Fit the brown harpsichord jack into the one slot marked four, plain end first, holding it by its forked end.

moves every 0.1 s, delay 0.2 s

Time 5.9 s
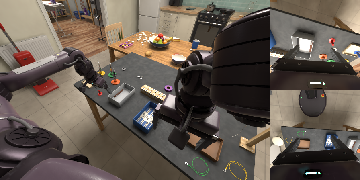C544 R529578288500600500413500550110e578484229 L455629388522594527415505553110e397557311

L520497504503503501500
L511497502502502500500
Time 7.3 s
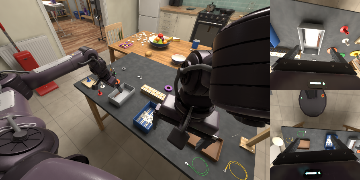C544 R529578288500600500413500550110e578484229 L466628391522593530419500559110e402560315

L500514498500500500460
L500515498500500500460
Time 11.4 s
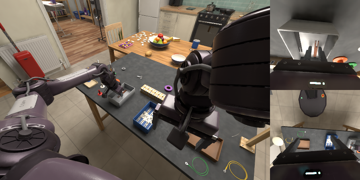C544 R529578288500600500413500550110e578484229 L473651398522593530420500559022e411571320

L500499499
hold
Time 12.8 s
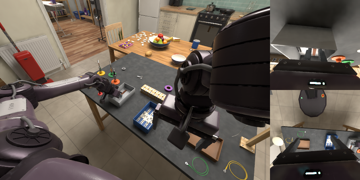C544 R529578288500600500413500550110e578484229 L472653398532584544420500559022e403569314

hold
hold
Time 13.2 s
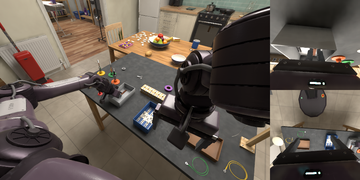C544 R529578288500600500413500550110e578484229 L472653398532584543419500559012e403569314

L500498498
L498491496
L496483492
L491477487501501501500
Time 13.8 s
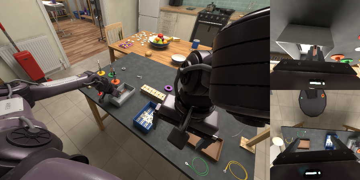C544 R529578288500600500413500550110e578484229 L471648396532584544420500559012e399564311

L490486496498510512500
L492489501497512514500
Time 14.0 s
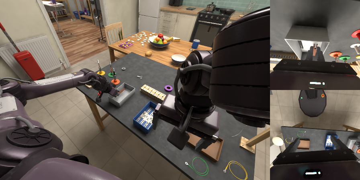C544 R529578288500600500413500550110e578484229 L468643393530585543421497561012e398561311

L493490502498512514500e513503513
L493490500498512515500
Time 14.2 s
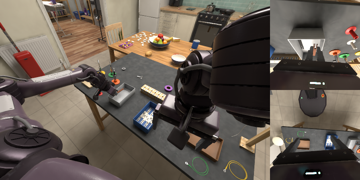C544 R529578288500600500413500550110e578484230 L465640393525589539427491568012e400562313

L494489500498512515500
L494490500498512514500
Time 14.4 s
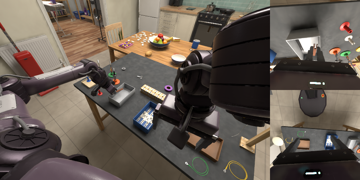C544 R529578288500600500413500550110e578484229 L464639393519592535436484575012e402562315

L495491501498512514500
L496491501498512515500
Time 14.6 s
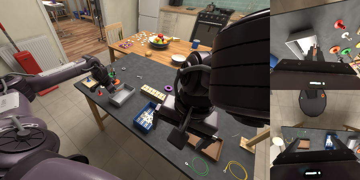C544 R529578288500600500413500550110e578484229 L462637393512594532445479581012e405563317

L496492501498512515500
L497492501498511514500e518496514
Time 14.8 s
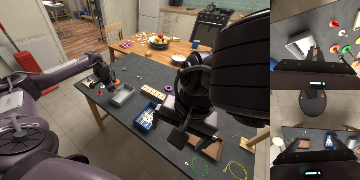C544 R529578288500600500413500550110e578484229 L461635394505595530456475586012e409564321

L498493501498511514500e519490515
L499493501498512514500e519482515
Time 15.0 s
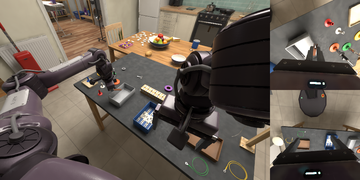C544 R529578288500600500413500550110e578484229 L460633394497596528467472590012e412563323

L499494501498512514500e519477514
L500494501499512514500e520476513
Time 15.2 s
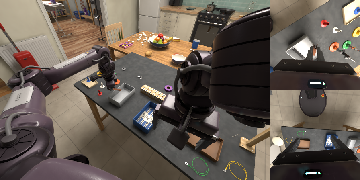C544 R529578288500600500413500550110e578484229 L460632395489596527478471593012e416559326

L500495501498512515500e523480513
Re499500504 L501496501498512515500e526482512
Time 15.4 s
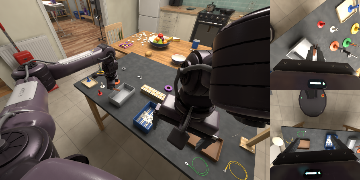C544 R529578288500600500413500550110e578484229 L459631395481594527490471595012e420553329

L502497501498512514500e526482510
L502497502498512514500e526487509
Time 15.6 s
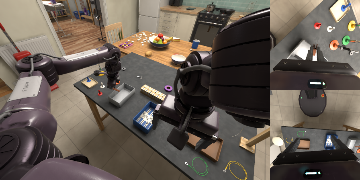C544 R529579288500600500413500550110e578484230 L460630396471592528506472596012e425550332

L502498501498511514500e527490508
L503500501499512514500e528492508
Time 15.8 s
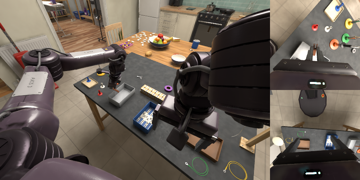C544 R529578288500600500413500550110e578484229 L460629397466589529515474596012e430546333

L504500501499512514500e527494506
L505501500498512514500e529497506
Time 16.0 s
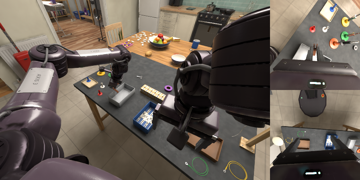C544 R529578288500600500413500550110e578484229 L460630397459586531526478594012e436544335

L506502500498512514500e530498505
L506503501498512514500e530501504
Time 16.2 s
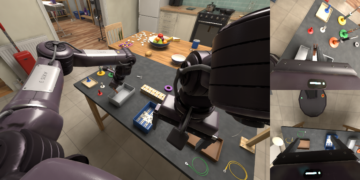C544 R529578288500600500413500550110e578484229 L461630398453581534536483591012e441543336

L506503501498512514500e529503503
L505504499499510512500e524505502
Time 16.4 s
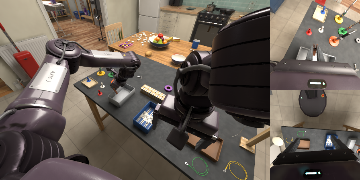C544 R529578288500600500413500550110e578484229 L462631398448577538547489588012e447542337

L504504499499507509500e519506501
L501505499499504505500e510506500
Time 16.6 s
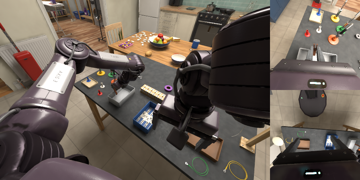C544 R529578288500600500413500550110e578484229 L464632399443571541555496583012e452543337

L499506499e505505500
L499504498
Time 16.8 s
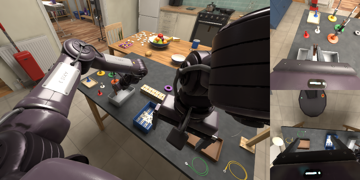C544 R528578288500600500413500550110e578484229 L464633399441568543559500581012e454544337

hold
hold
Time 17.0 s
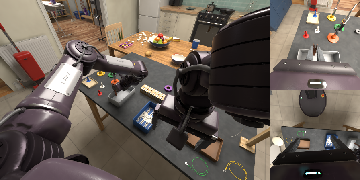C544 R528578288500600500413500550110e578484229 L464634399441568543559500580012e455544337

hold
L500500499501500500500
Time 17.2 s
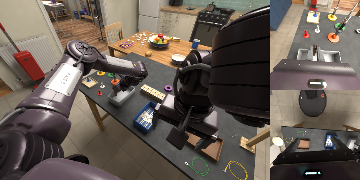C544 R529578288500600500413500550110e578484229 L464634399441568543559500580012e455544337

L500501499
L500502498
L500501498500500501510
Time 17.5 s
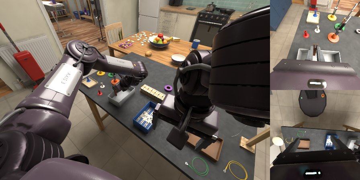C544 R529578288500600500413500550110e578484229 L464635399441568544559499580012e455545337

hold
L500500498500500500500
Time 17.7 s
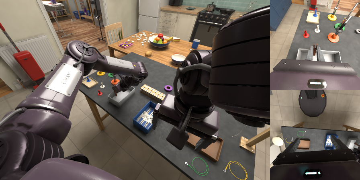C544 R529578288500600500413500550110e578484229 L464635399441568544559499580012e455545337

hold
hold
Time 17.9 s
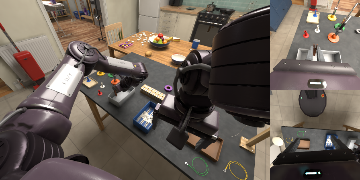C544 R529578288500600500413500550110e578484229 L464635399441567544559500580012e455545337

hold
L500498499500500499518
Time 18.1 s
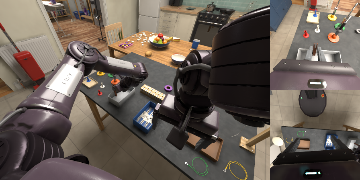C544 R529578288500600500413500550110e578484229 L464635399441568544559500580022e455545337

L499496499500497497500
L498493500501494494500
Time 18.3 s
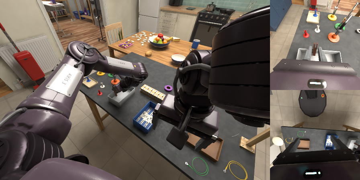C544 R529578288500600500413500550110e578484229 L464635399441568544559500580029e455545337

L497490501501491490500
L496488502500489488500
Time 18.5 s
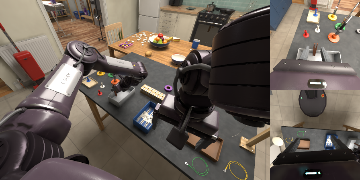C544 R528578288500600500413500550110e578484229 L463635399442570542557498582040e453544337

L496489502500488487500
L496490501501488487500
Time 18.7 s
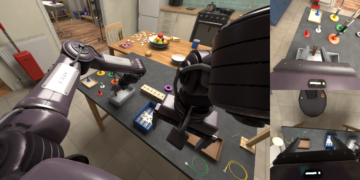C544 R528578288500600500413500550110e578484229 L463633400445574538550493586040e449543337

L497491501501488487500
L498492501500488487500
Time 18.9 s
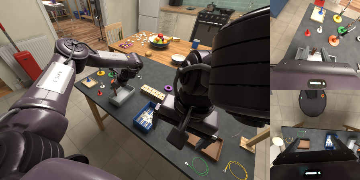C544 R529578288500600500413500550110e578484229 L462631400449580533541488591040e445542336

L499494500500488487500
L500496499501488487500
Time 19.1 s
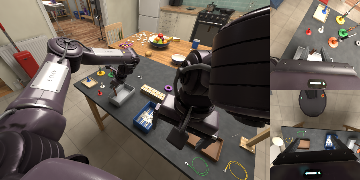C544 R529578288500600500413500550110e578484229 L461629401455584529531484594040e442541336

L500498499501488487500
L500498498500488487500
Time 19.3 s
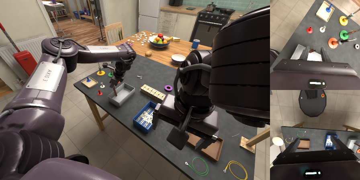C544 R529578288500600500413500550110e578484229 L461628401461588525520481596040e438541335

L500499498500488487500
L501499498501488487500
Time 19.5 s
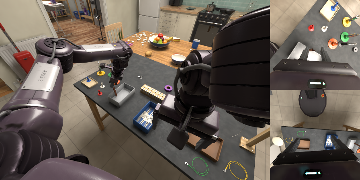C544 R529578288500600500413500550110e578484229 L461628401468592523509479597040e435542334

L501499498501489487500
L501499498501489487500
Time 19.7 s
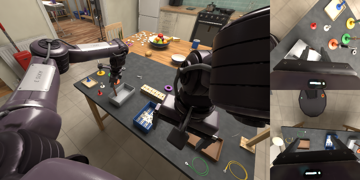C544 R529578288500600500413500550110e578484229 L461628401475595520497479598040e431542333

L501499498500488487500
L501499499500488487500
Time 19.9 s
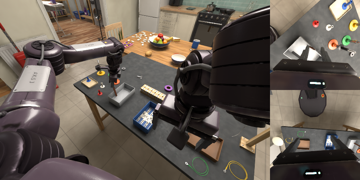C544 R529578288500600500413500550110e578484229 L461628401485597519484479596040e427543332

L501499499501488486500
L501499498501488486500
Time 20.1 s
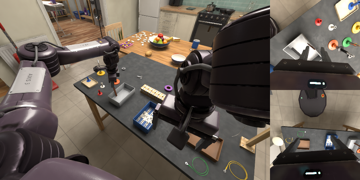C544 R529578288500600500413500550110e578484229 L462628401491598518476481595040e424544331

L501498498500488487500
L501499499500488487480
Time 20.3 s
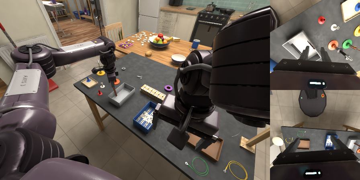C544 R529578288500600500413500550110e578484229 L462628401500598518465483592040e419545328

L501500499501488487500e485502491
L501501498501488487500
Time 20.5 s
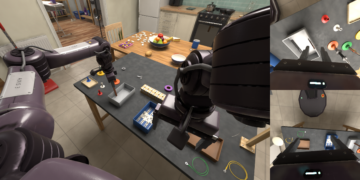C544 R529578288500600500413500550110e578484229 L462628401508598518455487588040e416547327

L502501498501489487500
L502504498500489487500
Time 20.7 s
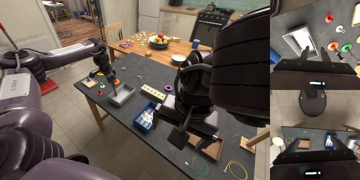C544 R529578288500600500413500550110e578484229 L462628401516597520446491583040e412547324

L502505499500488486500
L502506498501488486500
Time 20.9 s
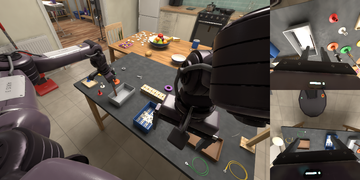C544 R529578288500600500413500550110e578484229 L462629401524595522438497578023e409549322

L503506498501488487500
L503506498501489487500
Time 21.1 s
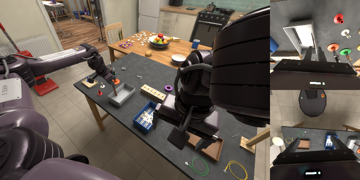C544 R529578288500600500413500550110e578484229 L463631401531592525431504572020e405550319

L502505498501491489500
L501504498500493492500
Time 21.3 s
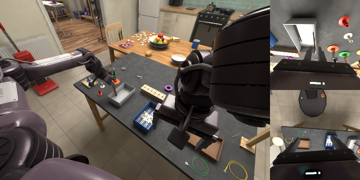C544 R529578288500600500413500550110e579484229 L464632401538588529425511565020e402552316

L502504498500496495500
L502504499500498498500
